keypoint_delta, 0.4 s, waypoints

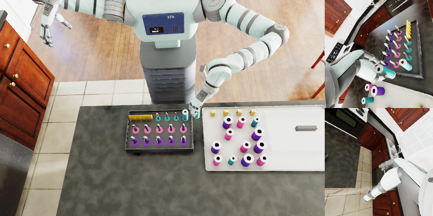R -428 580 633, 0 100 0, -58 0 -82, 81, tips 13 -10 103, 18 89 104, 3 90 105. L 61 863 455, 1 100 0, 73 0 69, 19, tips 13 -25 104, 18 -56 105, 3 -57 105. Base. Camera 1046, -8 88 47, 100 10 0

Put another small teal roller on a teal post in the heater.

R499500500 L408511529488501489509501510t501489497i499508498m500503499 B500500500
